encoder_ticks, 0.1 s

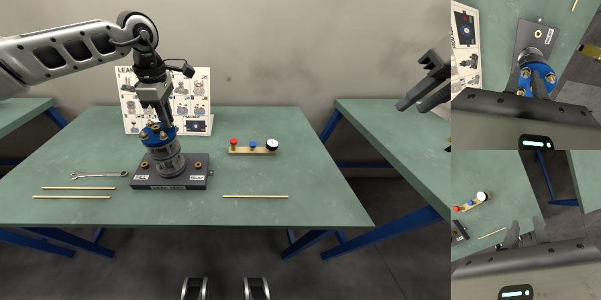R joints 117 78 -88 108 94 -104 -138, 401 -390 1125, 25 -5 -97, -20 -98 0, 29. L joints 98 36 -89 88 -84 96 -39, 490 169 1023, 0 0 -100, -100 1 0, 24. Torso joints 407. Base. Head 0 46. Camera 121 0 1282, 70 0 -72, 0 -100 0
3378,2931,1051,3279,3123,861,477,29,3165,2463,1041,3050,1098,3144,1607,24,407,0,0,2048,2047,2570

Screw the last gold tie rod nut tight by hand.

3374,2934,1049,3284,3121,867,478,29,3169,2464,1028,3054,1101,3133,1909,24,411,0,0,2048,2048,2570
